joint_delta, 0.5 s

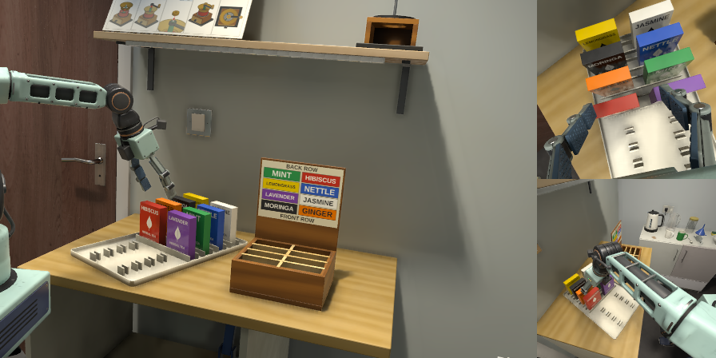R joints -42 67 -88 96 -105 -59 -17, 636 -150 175, 36 -30 -88, -62 -78 1, 101. Torso joints 373. Base. Camera -654 -468 503, 98 1 -21, 3 -100 8

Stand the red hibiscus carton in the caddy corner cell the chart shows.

R489507512485505505514500 B500500500
